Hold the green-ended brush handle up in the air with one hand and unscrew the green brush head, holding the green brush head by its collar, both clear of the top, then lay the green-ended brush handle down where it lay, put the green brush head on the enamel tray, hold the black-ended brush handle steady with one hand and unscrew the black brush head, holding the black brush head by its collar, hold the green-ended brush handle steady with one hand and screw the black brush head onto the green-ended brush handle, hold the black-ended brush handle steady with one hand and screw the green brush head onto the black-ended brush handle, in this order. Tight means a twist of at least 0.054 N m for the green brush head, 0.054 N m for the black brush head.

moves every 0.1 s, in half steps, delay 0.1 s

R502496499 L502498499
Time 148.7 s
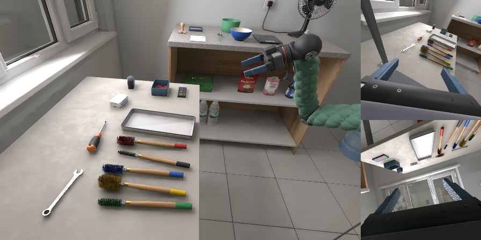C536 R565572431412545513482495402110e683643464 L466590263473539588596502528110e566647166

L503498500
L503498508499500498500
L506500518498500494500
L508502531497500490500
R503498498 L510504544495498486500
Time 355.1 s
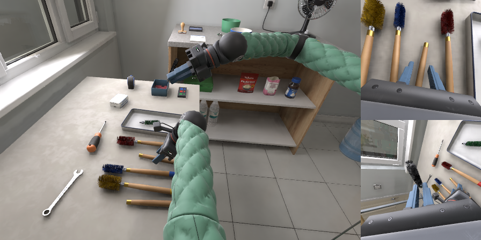C536 R495569395413547487537582543011e641560481 L485639376446583512523500597037e520577243

L505416476500498500500
L511420454500494500500
L512438429502490499500
Re493502498 L515460409500488497500e499484434
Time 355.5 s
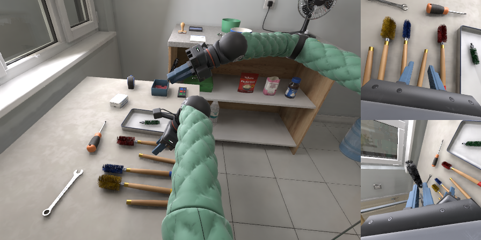C536 R496569395413547487537582543011e641560481 L486623371445583511521500598037e519569239

L517486398499486496500
L518494397499486498500
L518500397499486498500
L518502403499486498500
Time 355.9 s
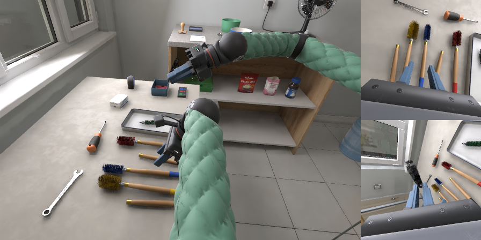C536 R496569395413547487537582543011e641560481 L490618352446584507512500599037e519567222

L515502412498488497500e508504440
L513502430499490496500e507502452
L510500453
L506500468500496500500
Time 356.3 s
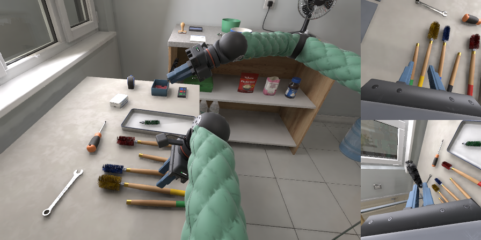C536 R496569395413547487537582543011e641560481 L493619334447585502503500600037e521566207

L504496482
hold
hold
hold
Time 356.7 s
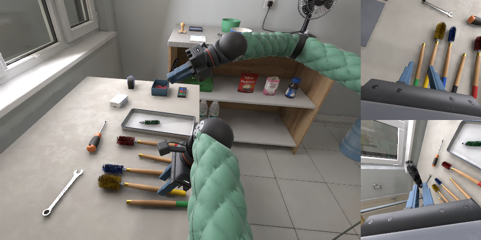C536 R496569395413547487537582543011e641560481 L494619330447585501502500600037e522567203

L492516499
L481536501
L471560504
L469572505
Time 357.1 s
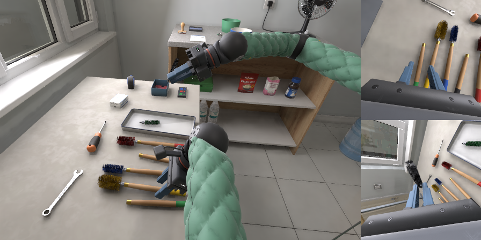C536 R496569395413547487537582543011e641560481 L491624331447585501502500600037e522569204

L478572504
L488562501500500500500e500532513
L496546498
L499530498
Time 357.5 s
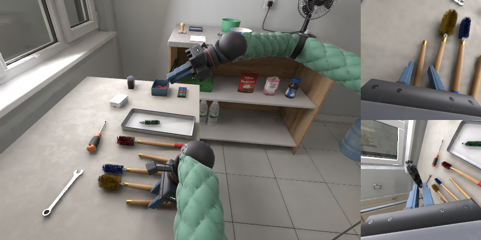C536 R495569395413547487537582543011e641560481 L486639332447585501502500600037e522576206

L502518499
L502508499
hold
L502498496
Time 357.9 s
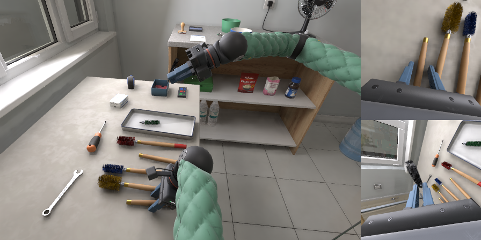C536 R496569395413547487537582543011e641560481 L486643332447585501502500600037e522579206

L502496496500500500463
hold
hold
L502498499
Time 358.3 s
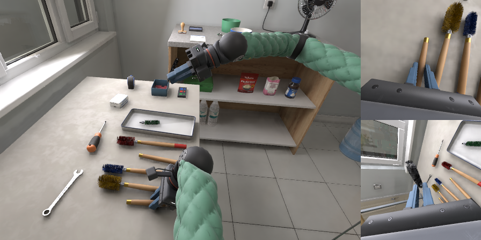C536 R496569395413547487537582543011e641560481 L486643332447585501502500600017e522579206

hold
hold
L502478499
L502454499
L502428499501502502500
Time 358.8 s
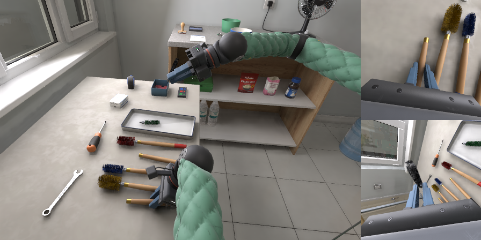C536 R495569395413547487537582543011e641560481 L486640332447585501502500600017e522578206

L500416500501506502500
L497412502505520504500e502462476
L495420506512536506500e508470457
L494436509516544508500e512488449
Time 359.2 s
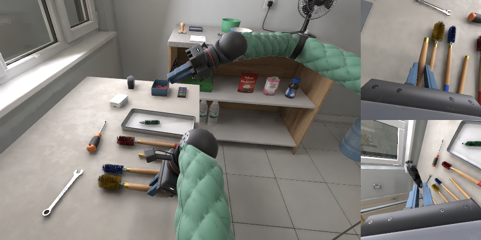C536 R496569395413547487537582543011e641560481 L486624332446584508512498599017e522571203

Re490502497 L494452509516548508500e514498448
L497466510516548511500
L497472510516548511500
L498472511517550510500
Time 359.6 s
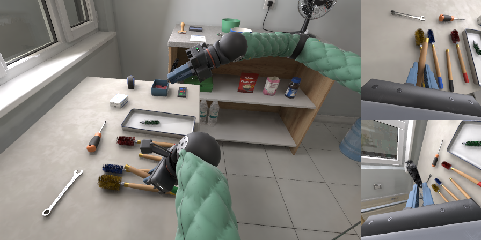C536 R496569395413547487537582543011e641560481 L485615335448578535544490589017e525568191

L499474508516548508500
L500476507517548510500e516514458
Re490506497 L500474507517548510500e513506468
L500474507517550510500e511504472
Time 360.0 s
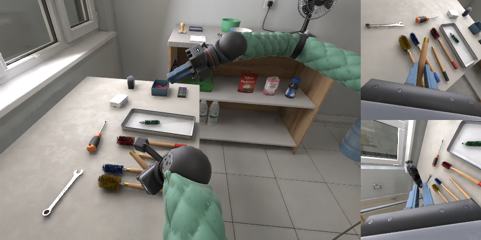C536 R495569395413547487537582543011e641560481 L484610337459569559573485567017e529570181

L502478506514548509500
L502472506514548509500
L504474505516548508500
L504474505517548510500
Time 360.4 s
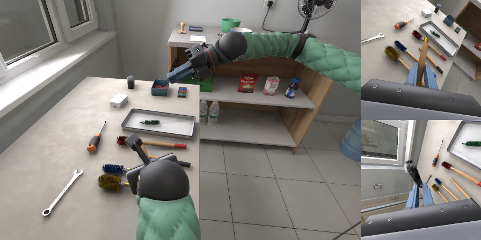C536 R496569395413547487537582543011e641560481 L485605339479560577592485537017e531570175

R504496495 L502476503517548510500
R506498481 L502476503516548511500
R507500462 L504476502517550510500
R510502443 L506474501517548510500
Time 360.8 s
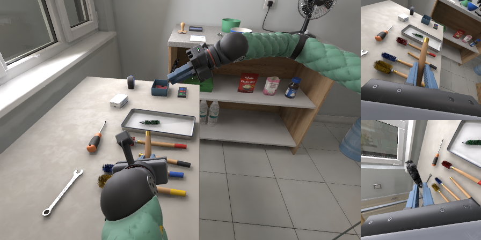C536 R496570393413547487537582543011e641560481 L485601340503551586599490502017e532581175

R511504430 L507476500516546508500
R511508414 L506478498513540508500
R508512410e428506473 L504482499510532507500
R499522411e425506469 L503486500506522505500
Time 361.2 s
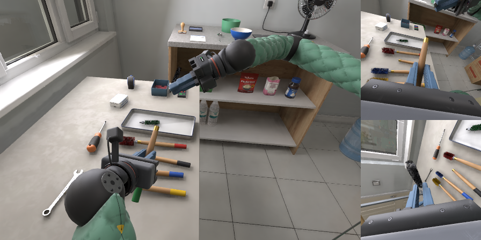C536 R498572378413547487537582543011e633561478 L485597340527543586596497471017e531594182

R491530417 L504490499505514504500
R486536433 L503498498
R484524447 L500490497501502502500
R488522464
